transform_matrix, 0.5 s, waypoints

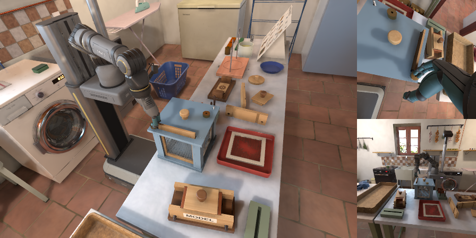R 486 -267 219, -45 26 -85, 74 -42 -52, 48, tips 13 8 105, 19 67 105, 5 69 105. Base. Camera 831 -668 659, -37 64 -67, 90 42 -10
matrix: 0.498 0.741 -0.452 0.486 0.867 -0.424 0.260 -0.267 0.001 -0.521 -0.853 0.219; gripper: 0.048; thumb: 0.013 0.008 0.105; index: 0.019 0.067 0.105; middle: 0.005 0.069 0.105
base: 0.000 0.000 0.000

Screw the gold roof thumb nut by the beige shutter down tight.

matrix: 0.693 0.669 -0.268 0.494 0.721 -0.643 0.259 -0.268 0.001 -0.373 -0.928 0.223; gripper: 0.056; thumb: 0.012 0.008 0.105; index: 0.021 0.078 0.105; middle: 0.005 0.072 0.106
